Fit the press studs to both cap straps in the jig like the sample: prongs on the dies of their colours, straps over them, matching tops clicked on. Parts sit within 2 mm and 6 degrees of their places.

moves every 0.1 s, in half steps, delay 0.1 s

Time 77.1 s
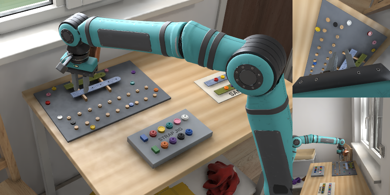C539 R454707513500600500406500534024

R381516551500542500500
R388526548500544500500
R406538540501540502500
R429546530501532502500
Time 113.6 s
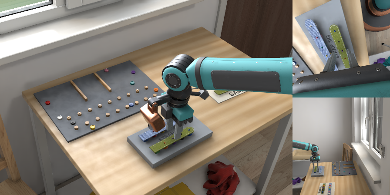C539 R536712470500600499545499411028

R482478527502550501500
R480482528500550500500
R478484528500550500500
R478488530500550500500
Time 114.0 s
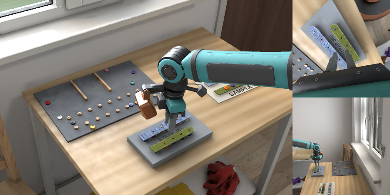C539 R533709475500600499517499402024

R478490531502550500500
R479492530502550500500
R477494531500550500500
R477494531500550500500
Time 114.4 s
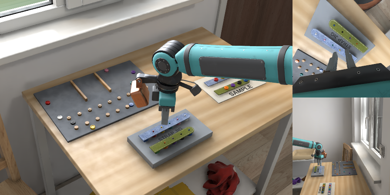C539 R529708480500600500488500401024

R477494531500550500500
R477496531500548500500
R477494531500548500500
R477496531501548502500
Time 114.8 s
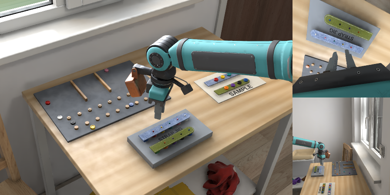C539 R525707485500600499461499408024

R478498531502550499500
R478498532503550501500
R479496531502550499500
R478498531500550500500
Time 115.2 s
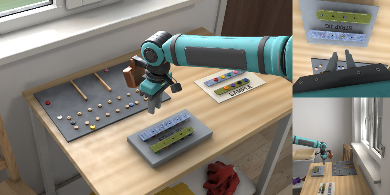C539 R521707491500600500436500423024

R477498532500550500500
R477498531500550500500
R478500531500550500500
R477500530502548501500
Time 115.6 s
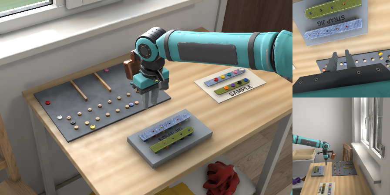C539 R517707496500600500416500445024

R477500531502548501500
R478502531502548501500
R478502532500550500500
R478502530500550500500
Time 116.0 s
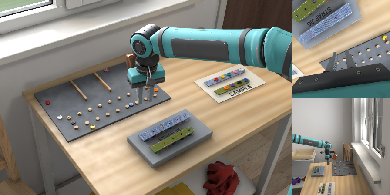C539 R513708502500600500404500471024

R478506529500550500500
R479506530500550500500
R479506529500550500500
R480510530500550500500
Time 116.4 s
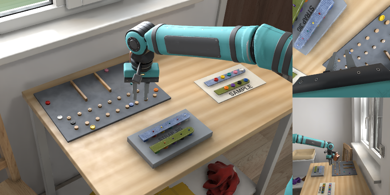C539 R509709507500600500400500499024

R478512528500550500500
R480514527502550500500
R479518525500548500500
R483520524500548500500
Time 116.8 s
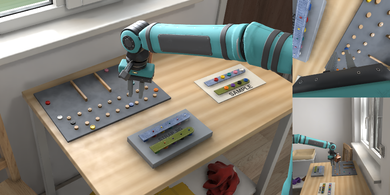C539 R505712512500600500404500528024

R485522521500550500500
R487526517500550500500
R491526513501550502500
R495524507501550502500
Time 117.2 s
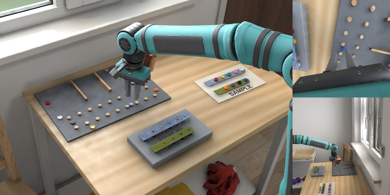C539 R503716515500600500416500554024

R498520504500546500500
R501514502500538500500
R500508500500526500500
hold
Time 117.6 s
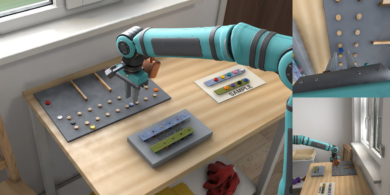C539 R502719516500600500431500572024

hold
hold
hold
R501506499
R501514499
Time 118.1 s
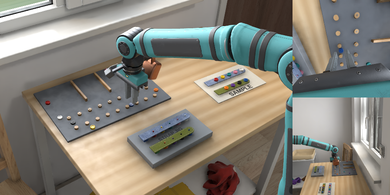C539 R502719515500600500433500574024

R501522499
R501526499
R503522497
R501516499
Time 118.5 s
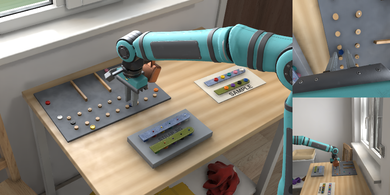C539 R502724515500600500433500574024

R501508499
hold
hold
hold
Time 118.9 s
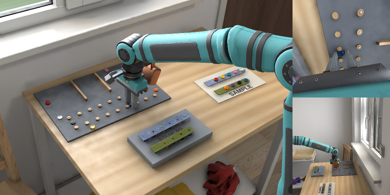C539 R502725515500600500433500574024

R501498499500500500475
hold
hold
hold
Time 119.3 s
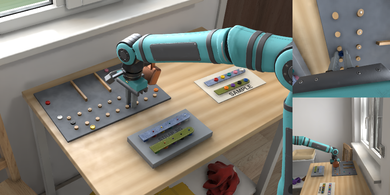C539 R502725515500600500433500574015

R501496499
R501490499
R501482499
R503470500
R504458498500498500500
R510446492500492500500
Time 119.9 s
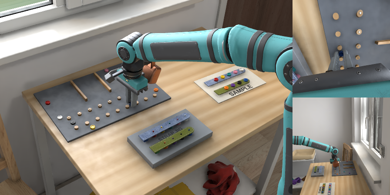C539 R503722515500600500433500574015

R519438485500482500500
R533438473500470500500
R546444464500460500500
R557456456500454500500
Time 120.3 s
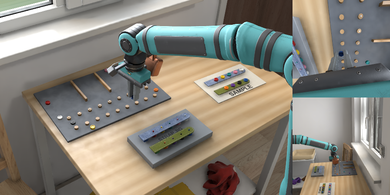C539 R506713513500600500425500566015

R563468451500450500500
R567478450500450500500
R568484450500450500500
R568490448500450500500
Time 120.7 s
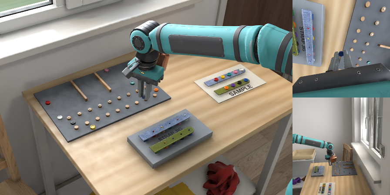C539 R516708505500600500409500542015

R567494448500450500500
R569496447500450500500
R569498447500450500500
R568500447500450500500
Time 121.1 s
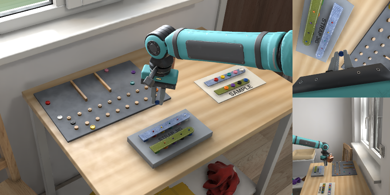C539 R527707497500600500401500514015

R567502449500450500500
R568502448500450500500
R568504449500450500500
R566506449500448500500
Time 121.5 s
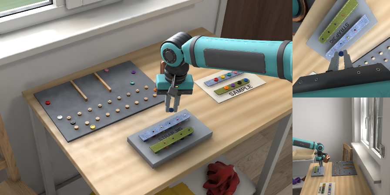C539 R538708488500600500401500485015

R562510453500450500500
R552514460500450500500
R540516470500452500500
R526518481501458498500
